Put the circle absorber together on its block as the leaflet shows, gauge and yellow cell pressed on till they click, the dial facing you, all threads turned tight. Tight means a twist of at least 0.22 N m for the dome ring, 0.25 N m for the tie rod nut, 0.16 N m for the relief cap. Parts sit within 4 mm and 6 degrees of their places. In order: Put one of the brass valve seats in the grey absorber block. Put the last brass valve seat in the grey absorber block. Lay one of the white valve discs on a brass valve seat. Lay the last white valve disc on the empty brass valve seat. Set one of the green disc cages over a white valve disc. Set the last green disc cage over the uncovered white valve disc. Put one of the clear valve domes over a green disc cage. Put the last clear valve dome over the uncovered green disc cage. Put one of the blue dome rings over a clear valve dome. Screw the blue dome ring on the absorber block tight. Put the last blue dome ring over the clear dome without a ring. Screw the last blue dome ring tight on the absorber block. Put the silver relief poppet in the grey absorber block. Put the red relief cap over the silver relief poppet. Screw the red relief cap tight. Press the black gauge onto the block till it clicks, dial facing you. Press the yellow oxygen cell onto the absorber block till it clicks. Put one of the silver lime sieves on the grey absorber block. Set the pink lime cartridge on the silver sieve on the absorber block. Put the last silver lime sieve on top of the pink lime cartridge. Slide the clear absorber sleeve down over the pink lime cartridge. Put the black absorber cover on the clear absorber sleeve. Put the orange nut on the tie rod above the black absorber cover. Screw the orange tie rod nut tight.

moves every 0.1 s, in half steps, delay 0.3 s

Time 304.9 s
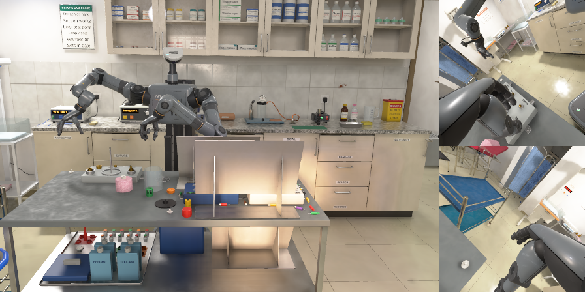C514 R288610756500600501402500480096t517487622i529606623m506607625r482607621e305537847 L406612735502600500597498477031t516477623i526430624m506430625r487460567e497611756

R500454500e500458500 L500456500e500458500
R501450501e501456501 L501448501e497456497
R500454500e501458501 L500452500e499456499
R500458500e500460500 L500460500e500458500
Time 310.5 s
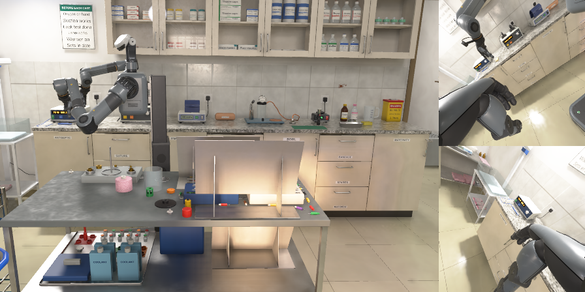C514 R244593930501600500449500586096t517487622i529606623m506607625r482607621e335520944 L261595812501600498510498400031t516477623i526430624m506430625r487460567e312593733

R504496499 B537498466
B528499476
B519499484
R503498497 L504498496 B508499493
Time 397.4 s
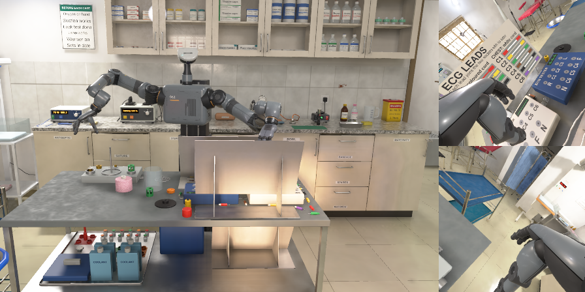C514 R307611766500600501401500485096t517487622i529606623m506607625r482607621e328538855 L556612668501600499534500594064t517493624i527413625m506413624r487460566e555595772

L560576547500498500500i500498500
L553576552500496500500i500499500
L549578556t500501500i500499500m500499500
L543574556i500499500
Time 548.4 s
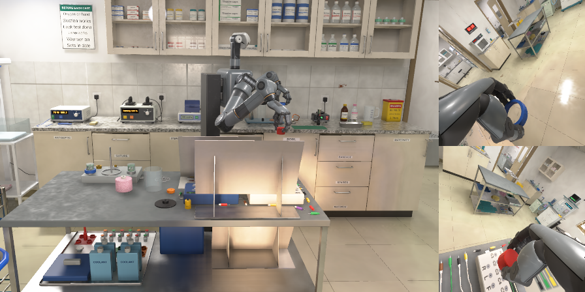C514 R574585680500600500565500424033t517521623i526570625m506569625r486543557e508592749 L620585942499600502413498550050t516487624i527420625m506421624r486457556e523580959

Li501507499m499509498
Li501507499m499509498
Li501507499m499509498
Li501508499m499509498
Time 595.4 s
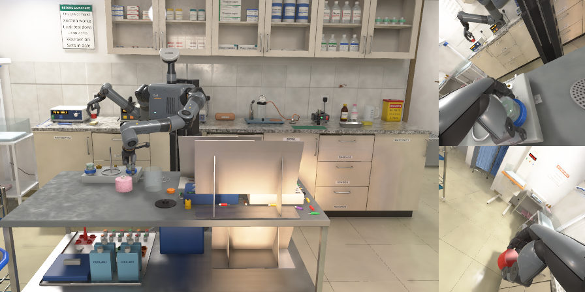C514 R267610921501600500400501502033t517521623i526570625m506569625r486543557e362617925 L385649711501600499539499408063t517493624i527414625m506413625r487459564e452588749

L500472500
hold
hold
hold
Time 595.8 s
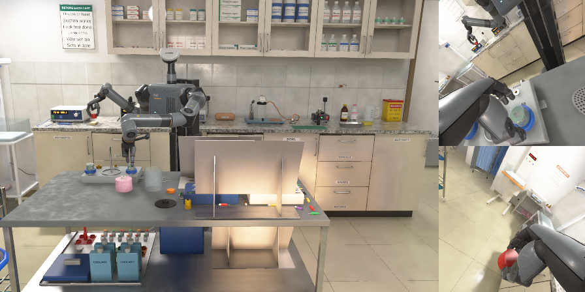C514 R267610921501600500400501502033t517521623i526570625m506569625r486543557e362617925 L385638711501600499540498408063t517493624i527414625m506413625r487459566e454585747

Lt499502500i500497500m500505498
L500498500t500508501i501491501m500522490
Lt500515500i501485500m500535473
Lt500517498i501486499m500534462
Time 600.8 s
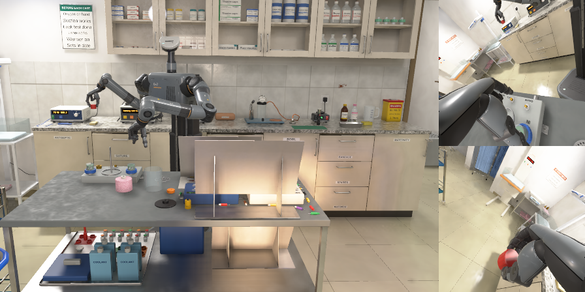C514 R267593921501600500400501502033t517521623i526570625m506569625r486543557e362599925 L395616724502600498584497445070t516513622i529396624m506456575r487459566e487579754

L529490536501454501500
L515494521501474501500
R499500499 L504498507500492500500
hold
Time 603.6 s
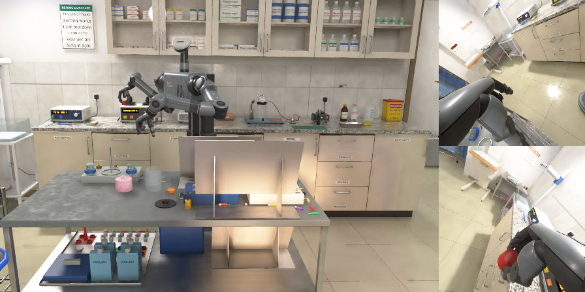C514 R309593984501600500404501528033t517521623i526570625m506569625r486543557e402599963 L392614769501600498592498460070t516513622i529396624m506456575r487459566e499578770

L527460454501474499500t501498501i500502501
L545454440503466497500t500496501i500504501m500500499
L562454440503462497500i500501500
L576458446500464497500
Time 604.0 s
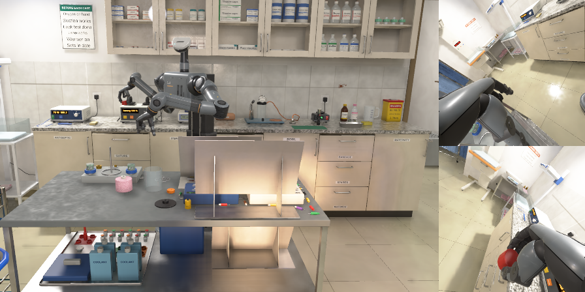C514 R309593984501600500404501528033t517521623i526570625m506569625r486543557e402599963 L395609764502600499595498469068t517512622i529399625m506456575r487459566e503575770

Rt502514497m500491496 L584462452500466497500t500497501i500501500
L587466454501466496500m500500501
L588472459501466496500t500496501i500502500
R499500499 L592476460501466496500t500495501i500503501m500501500
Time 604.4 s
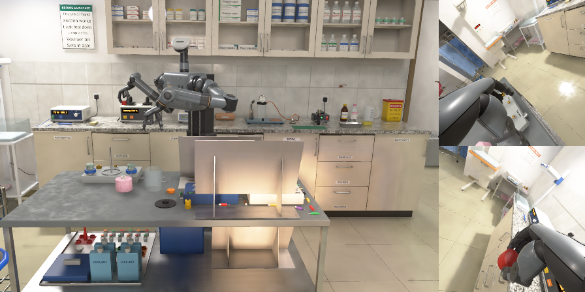C514 R309593984501600500404501528033t517521623i526570625m506569624r486543557e402599963 L411600752503600500600497497063t517508623i528400625m506456574r487459566e518564775

L595480463501468496500t500488502i499511502m500500497r500500498e553506554
L595482466501468496500t500499499i500502499m500500499r500501500e542530554
L598484466500468494500t500495501i500505501m500500499r500500499
L599488467500470494500t500505498i501494498m500500502r500500501
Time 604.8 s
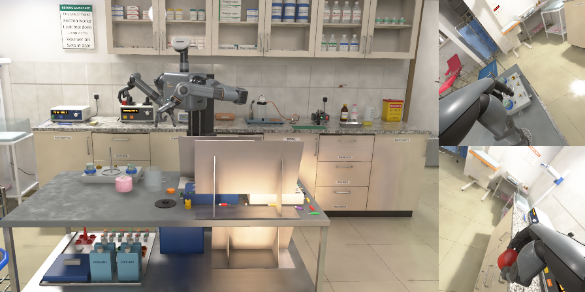C514 R309593984501600500404501528033t518521623i526570625m506569624r486543557e402599963 L430594744504600502598495521054t517501625i528405626m506457574r487459566e531560786

L599490470500470494500t500500499i500501499
L601492472500468494500t500496500i500504500m500499500
L601494474500468494500t500501500i500499500m500500501
Rt500514497 L602496476500470494500t500501500i500499500
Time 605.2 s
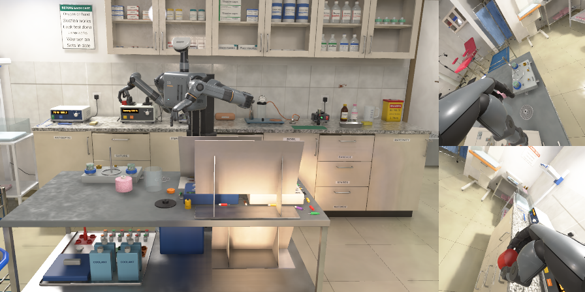C514 R309593984501600500404501528033t518521623i526570625m506569624r486543557e402599963 L452590737506600504590493544053t517501624i528406625m506456575r487460566e539567799

L605500476501470496500t500494500i500507500m500500499r500500499
L604502477501470496500t500501499i500499499m500500499r500500501
L604504480500470494500t500498499i500502499m500500499
L602506482500470494500t500501500i500499500m500500501r500500501
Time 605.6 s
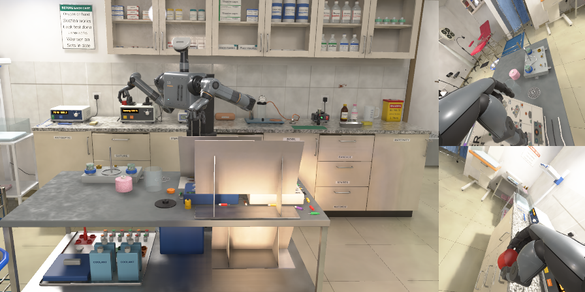C514 R309593984501600500404501528033t518521623i526570625m506569624r486543557e402599963 L471589733507600505579492561051t517500624i528407626m506456575r487460566e542571807

L603506483500470494500t500491500i499510500m500500499r500500498e511500534
Rt500514497m500493498 L602508484500470494500t500498500i500502500m500500501r500500499
L602512484500470494500t500497500i500502500
L603514486500470494500t500487499i499511499m500500499r500500499
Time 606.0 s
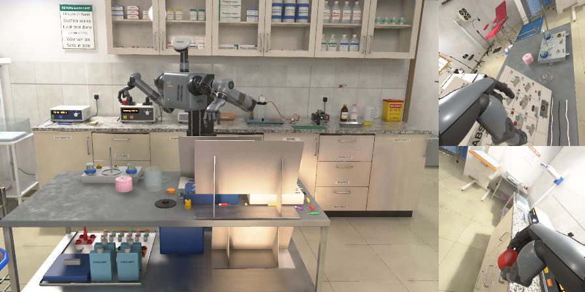C514 R309593984501600500404501528033t518520623i526570625m506569624r486543557e402599963 L497590728508599507560490579045t517496624i527412625m506456574r487460567e545574818

L602516487499470493500t500497500i500503500m500500501r500500501
L601518489499470493500t500499500i500502500m500500501
L601520491497470494500t500502500m500500501
L601522491497470494500
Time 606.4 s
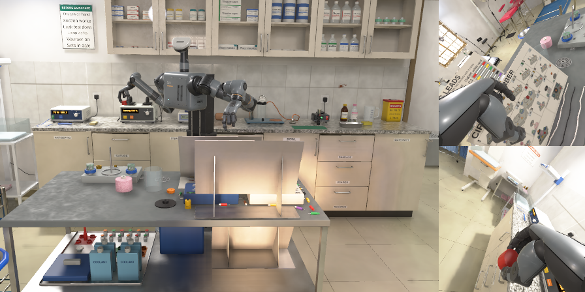C514 R309593984501600500404501528033t517521623i526570625m506569624r486543557e402599963 L519592725510599509540488591031t517486623i526421625m506456574r487460566e546574824

L599526493499470493500i500502500
L599530496499470493500t500498500i500503500e503498511
L599534498497470494500t500491500i499510499m500500498r500500498e503498511
L598538500497468494500t500498500i500502500m500500499r500501500
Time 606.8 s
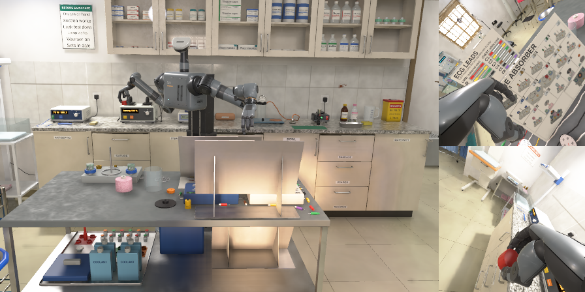C514 R309593984501600500404501528033t517521623i526570625m506569624r486543557e402599963 L542597723512599510518488598034t517488624i527419625m506456575r487460567e546575827

L593542501497468494500t500490499i499509499m500500498r500500498
L589546503496470493500t500501500i500498500m500500501r500500501
L589552505497470491500t500499500i500501500
L585558507499468493500i500498500
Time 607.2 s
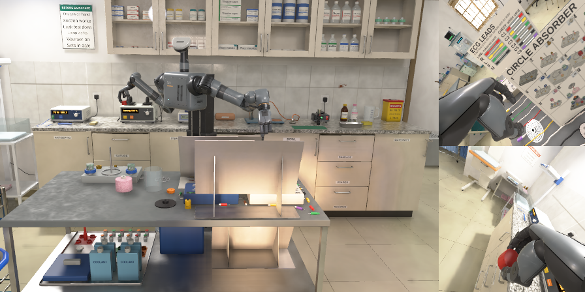C514 R309593984501600500404501528033t517521623i526570625m506569624r486543557e402599963 L563605723512599511493489599025t517482623i526426625m506456574r487460566e546576829

L580562511496468493500t500499500i500501500
L575568514496468493500t500495499i499505499m500500499
L569574516497468491500t500498500i500501500m500500501
L562578521497468491500t500496500i500503500m500500499
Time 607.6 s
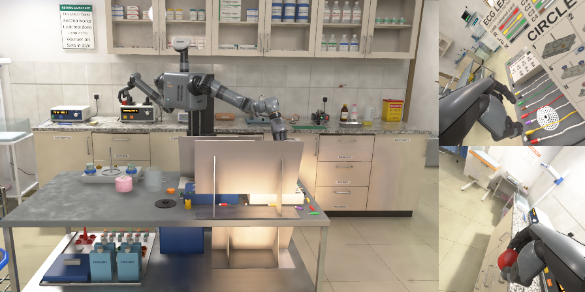C514 R309593984501600500404501528033t517521623i526570625m506569624r486543557e402599963 L581615724514598513472491596024t517482623i526426625m506456575r487460567e545578828

L555584525496468493500t501488498i499511498m500500497r500500497
L544586525496470493500t500498500i500502500m500501500r500500501
L534586526496472493500t500494499i499506499m500500499r500500499
L522568520496478493500t499505501i500496501m500500502r500500501
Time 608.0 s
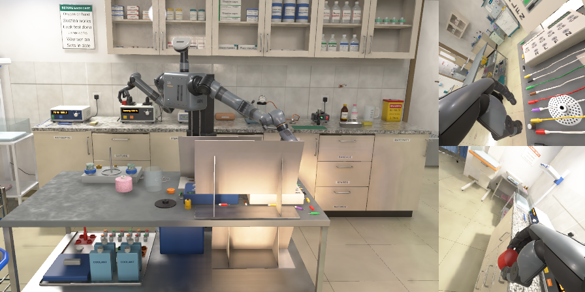C514 R309593984501600500404501528033t517521623i526570625m506569624r486543557e402599963 L598634729515598514447496584015t517475623i525432624m506456574r487460566e541585826

L510546513497486494500t500497500i500503500m500499500r500500499
L503522506t500504501i501496501m500500501r500500501
L499508501m500500501
hold
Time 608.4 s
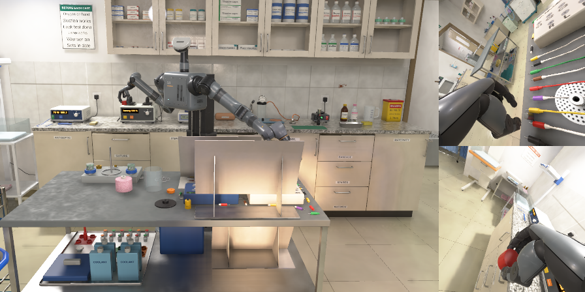C514 R309593984501600500404501528033t517521623i526570625m506569624r486543557e402599963 L604648734517597515433501574012t517474623i525434624m506456574r487460566e537591825

Lt500501500
L500502500
L499516499500498500500
L496530496
L496534496
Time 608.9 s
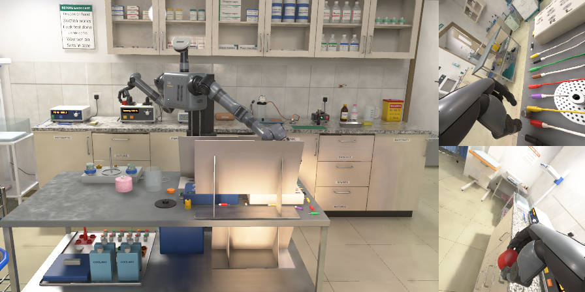C514 R309593984501600500404501528033t517521623i526570625m506569624r486543557e402599963 L604649734517597514433501574015t517476623i526431625m506456575r487460567e536591825

L499530499
L500518500
hold
hold
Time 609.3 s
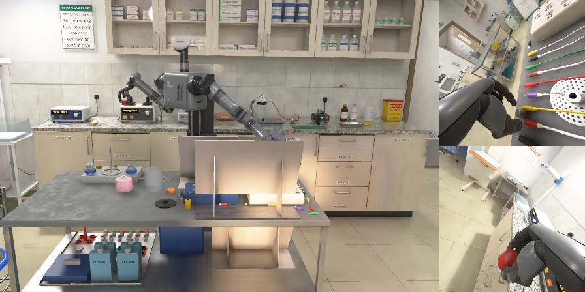C514 R309593984501600500404501528033t517521623i526570625m506569624r486543557e402599963 L603655733517597515432501574015t517476623i526431625m506456575r487460567e534593822

L500500500t500498500i500502500
Lt500495500i500504500
hold
Lt500496500i500504500
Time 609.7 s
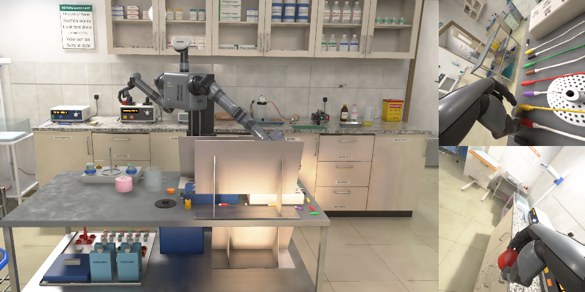C514 R309593984501600500404501528033t517521623i526570625m506569624r486543557e402599963 L603657733517597515432501573015t517475623i525431625m506456575r487460567e534593822

Lt500497500i500504500
Lt500497500i500504500
Lt500497500i500504500
Lt500496500i500504500
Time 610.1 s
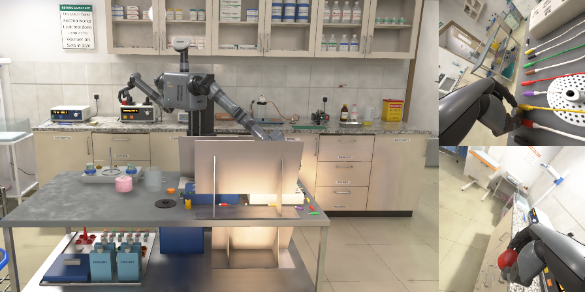C514 R309593984501600500404501528033t517521623i526570625m506569624r486543557e402599963 L603657733517597515432501573007t517470623i525437625m506456575r487460567e534593822

Lt500501500i500505500
Lt500497499i500503499
Lt501492497i500507497m500500497r500500498
Lt501486496i499510496r500500497
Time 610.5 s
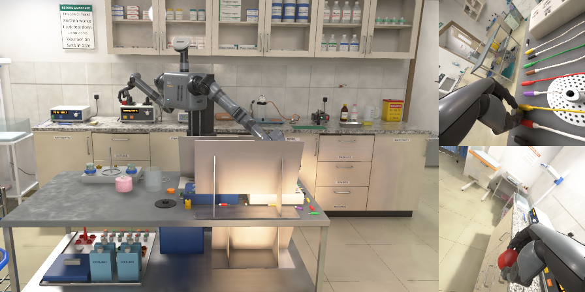C514 R309593984501600500404501528033t517521623i526570625m506569624r486543557e402599963 L603657733517597515432501574004t517469624i525440625m506456575r487460567e534593822

Li499511496m500500497
Lt502488497m500500497r500500497
Lt503489497i499512496m500500497r500500497
Lt504489497m500500497r500500497
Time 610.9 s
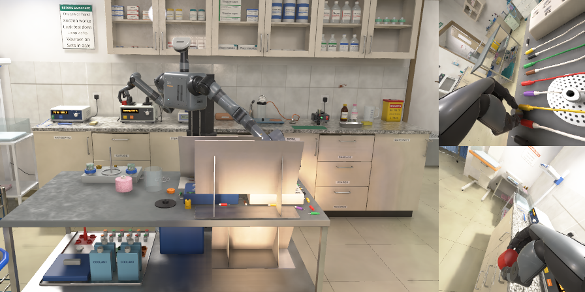C514 R309593984501600500404501528033t517521623i526570625m506569624r486543557e402599963 L603657733517597515432501573001t516467623i525441625m506456572r487460565e534593822

Lm500500497r500500497
L499496501
L494482500500504500500i499512495m500500497r500499497e511492514
L486466500500508500500e517486526
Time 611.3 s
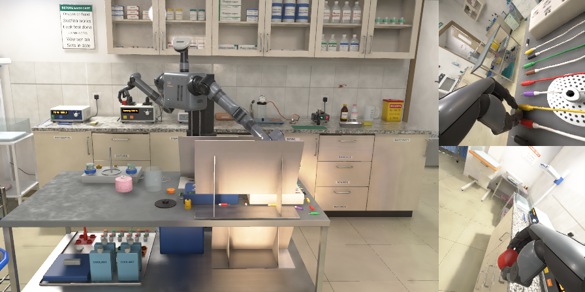C514 R309593984501600500404501528033t517521623i526570625m506569624r486543557e402599963 L603657733517597515432501573001t516466623i525441625m506456568r487460561e534593822

L462452501500516503500m500500497r500499498
L435446502500522506500
L418446502500526506500
L408452500500526506500m500499499r500499499
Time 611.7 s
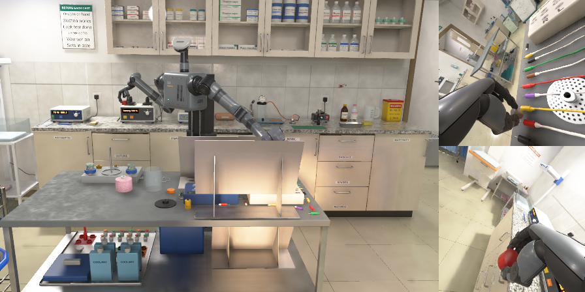C514 R309593984501600500404500528033t517521623i526570625m506569624r486543557e402599963 L601652733518597514436501577001t516466623i525441624m506456566r487459558e536592825

L404460499500524506500
L402462497501524504500
L401466499501524504500
L400468500500522506500
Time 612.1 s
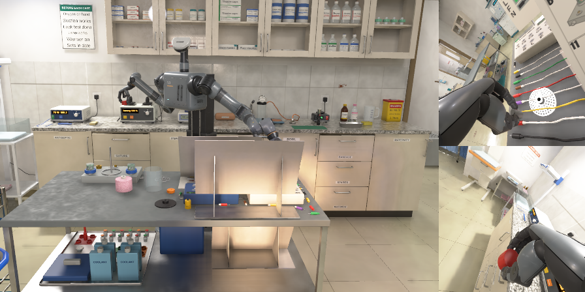C514 R309593984501600500404500528033t517521623i526570625m506569624r486543557e402599963 L582641733517598510451500587001t516466623i525441624m506456564r487458557e538590837

L400470500500522506500
L397472500501522504500
L397476500501522504500
L398476499500522503500e503496503
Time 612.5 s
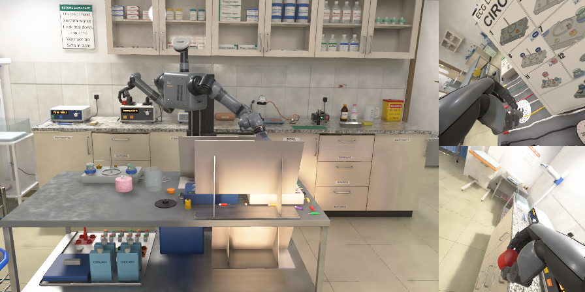C514 R309593984501600500404500528033t517521623i526570625m506569624r486543557e402599963 L557633733516599507469498595002t516466623i525441624m506455563r486458556e538590844

L398476499500520503500e503498497
L398478499500520503500e502502490
L398480499500520503500e500504486
L395480499500520503500t505488497
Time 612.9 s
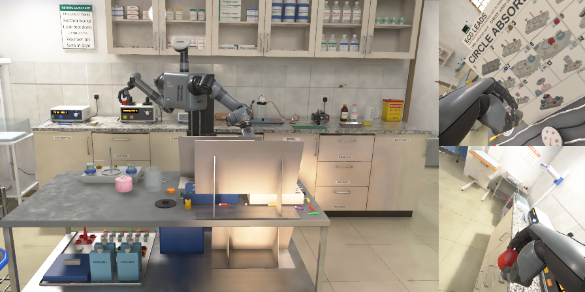C514 R309593984501600500404500528033t517521623i526570625m506569624r486543557e402599963 L534628734515599504485498599002t516466623i525441624m506455563r486458556e538590845

L395480499499520504500
L398482499500520503500
L397484500500522503500
L397486500500520503500
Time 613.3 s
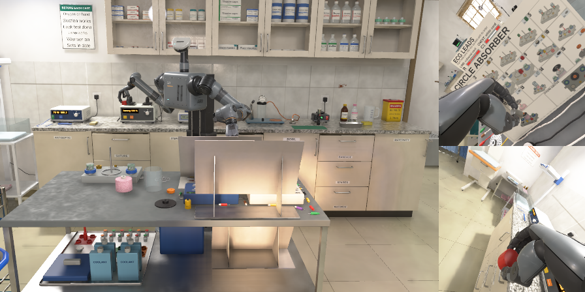C514 R309593984501600500404501528033t517521623i526570625m506569624r486543557e402599963 L511624733514599501500499600002t517467623i525441624m506455563r486458556e538591841

L400486500499520501500
L398486499499520501500e492504449
L397488500500520503500e488502442
L397488500499520501500
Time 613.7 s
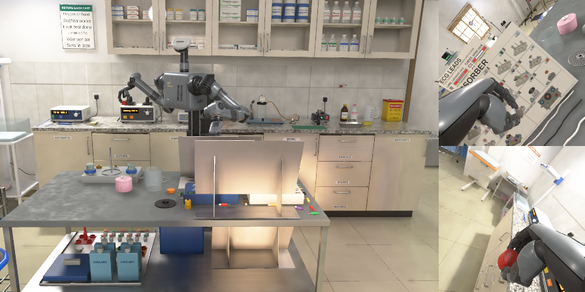C514 R309593984501600500404501528033t517521623i526570625m506569624r486543557e402599963 L488620733513599498516499599002t517467623i525441624m506455563r486458556e536593832

L397488500499520501500
L395490499499520501500
L397492500499520501500
L398492499499520501500
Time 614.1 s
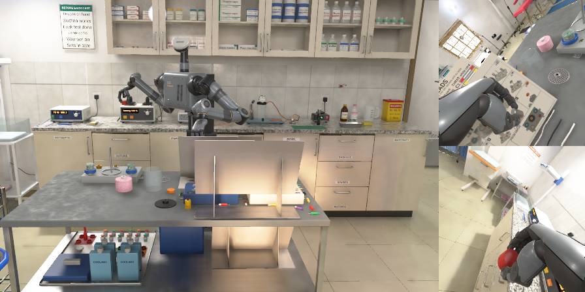C514 R309593984501600500404501528033t517521623i526570625m506569624r486543557e402599963 L466618733513599495531500595002t517467623i525441624m506455563r486458556e532594818

L397492500499520501500
L397494500499520501500
L395496499499520501500
L395496499499520501500
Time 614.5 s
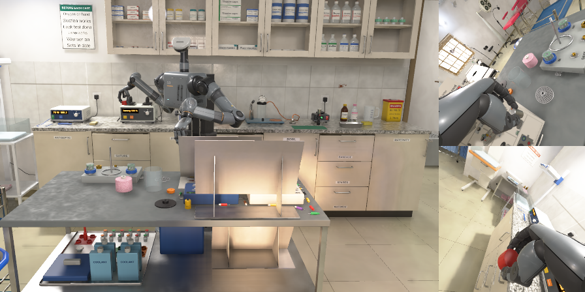C514 R309593984501600500404501528033t517521623i526570625m506569624r486543557e402599963 L443616733512599493544501590002t517467623i525441624m506455563r486458556e523596802

L397498500499522501500
L397500500499522501500
L395502501499520501500
L394502500499520501500
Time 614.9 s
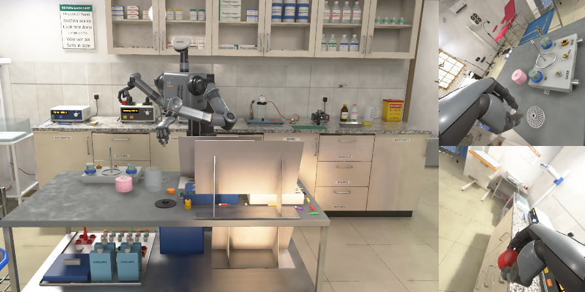C514 R309593984501600500404501528033t517521623i526570625m506569624r486543557e402599963 L420616732511599490558502582002t517467623i525441624m506455563r486458556e509597789

L394506500499522501500
L394508500497522500500
L397510500497522500500
L397512500499522501500
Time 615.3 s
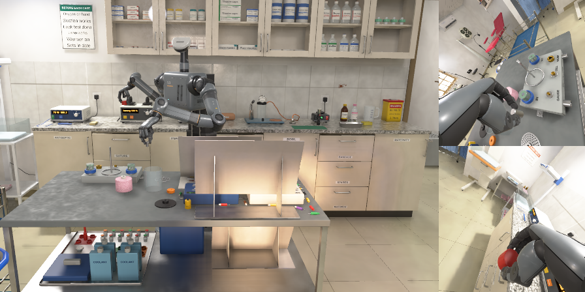C514 R309593984501600500404500528033t517521623i526570625m506569624r486543557e402599963 L397616732510599487570502572002t517467623i525441624m506455563r486458556e491597781

L397516500499522501500t502488496i499511496
L398520501497522500500
L398526501497522500500
L400532500497524500500
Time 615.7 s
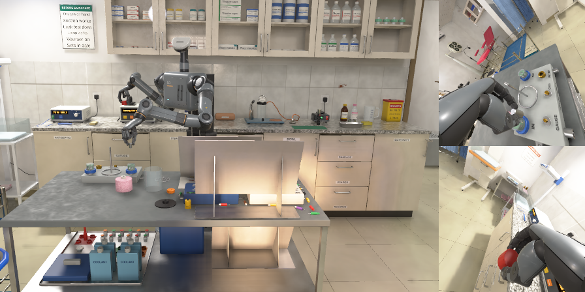C514 R309593984501600500404500528033t517521623i526570625m506569624r486543557e402599963 L374619731509598484580502560002t517467623i525441624m506455563r486458556e473595777

L404538502497524500500
L407546502497526500500
L415558502497526500500
L426566502497526497500
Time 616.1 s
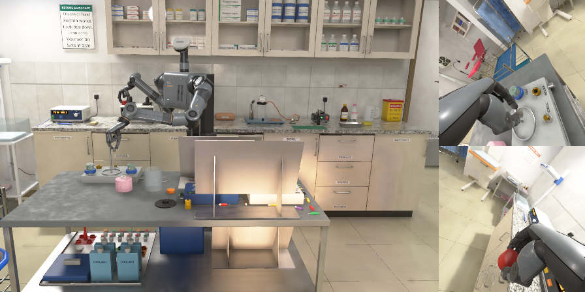C514 R309593984501600500404500528033t517521623i526570625m506569624r486543557e402599963 L352626730508598481589501545002t516467623i525441625m506455563r486458556e455590777

L448562501499522499500
L470550501499516501500
L489530503499508501500
hold
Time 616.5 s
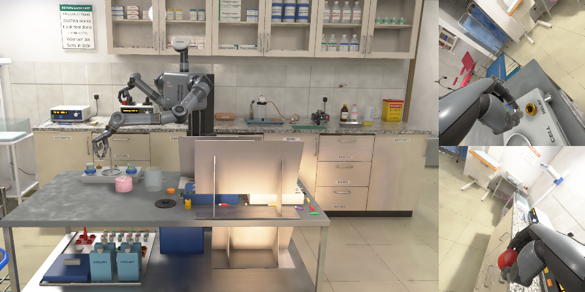C514 R309593984501600500404501528033t517521623i526570625m506569624r486543557e402599963 L336638730508597478596499528002t516467623i525441625m506455563r486458556e438585782

hold
L501502499
hold
hold
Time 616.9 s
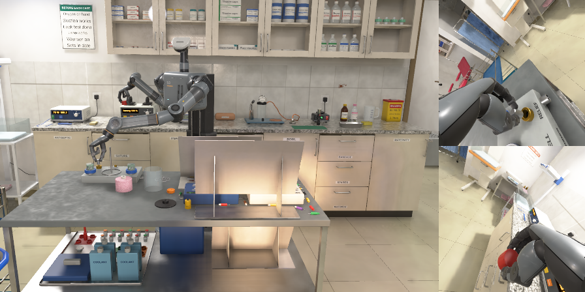C514 R309593984501600500404501528033t517521623i526570625m506569624r486543557e402599963 L335642730506597477597499524002t516467623i525441625m506455563r486458556e435585783

L501506507
L501514513499500501500
L500518508
L500518503
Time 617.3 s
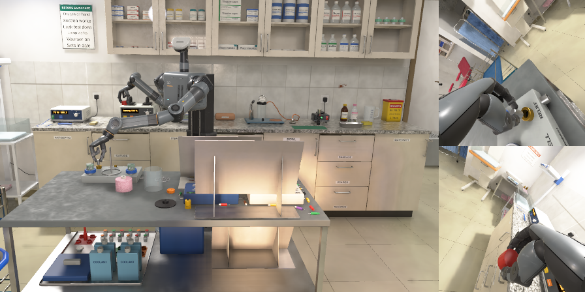C514 R309593984501600500404501528033t517521623i526570625m506569624r486543557e402599963 L335643730506597477597499524002t516467623i525441625m506455563r486458556e436585784

L500518500
L500518500
L500510500
hold
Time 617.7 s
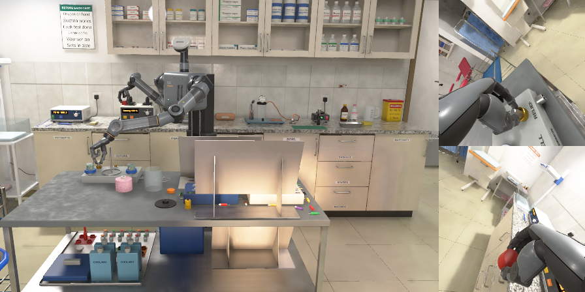C514 R309593984501600500404501528033t517521623i526570625m506569624r486543557e402599963 L335647731506597477597500524002t516466623i525441625m506455563r486458556e435586785

hold
hold
Lt503491498i499509497
Lt501497499i500503499
Lt500501500i500499500
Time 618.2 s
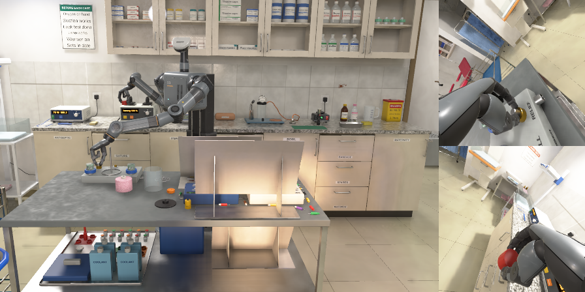C514 R309593984501600500404501528033t517521623i526570625m506569624r486543557e402599963 L334647731505597476597501524002t516466623i525441625m506455563r486458556e435586785

Lt500501500i500499500
Lt500502500i500498500
Lt500502500i500497500
Lt500504500i500495500m500500502r500501502
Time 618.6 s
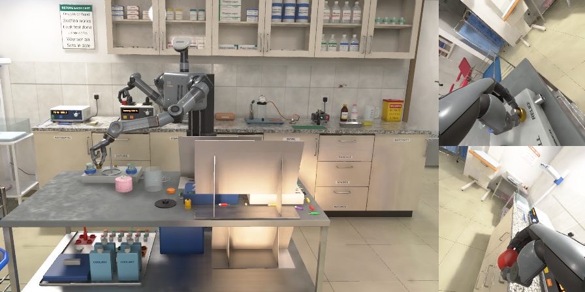C514 R309593984501600500404501528033t517521623i526570625m506569624r486543557e402599963 L335648731505597476597501524004t516468623i525440625m506455563r486458556e435586785

Li501494500m500501506r500501505
Lt501503500i501493501m500502507r500501505
Lm500501507r500501506
L500496500i500499500m500500505r500501505
